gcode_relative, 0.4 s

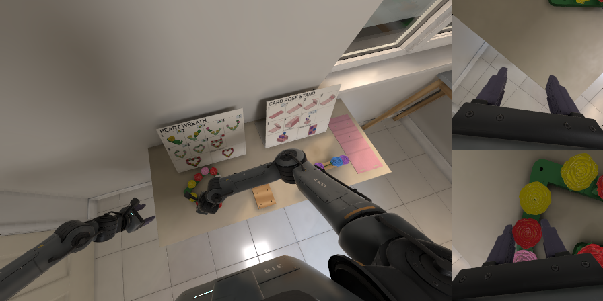R 289 103 35, 15 30 -94, 88 -47 0, 45. L 309 345 108, 15 -25 -96, -87 -50 -1, 66. Base. Camera 214 -16 892, 35 -10 -93, -28 -96 0

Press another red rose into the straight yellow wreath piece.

T1 G91 G1 X0.3 Y0.5 Z0.0 A0.2 B-0.2 C0.0 S65.7
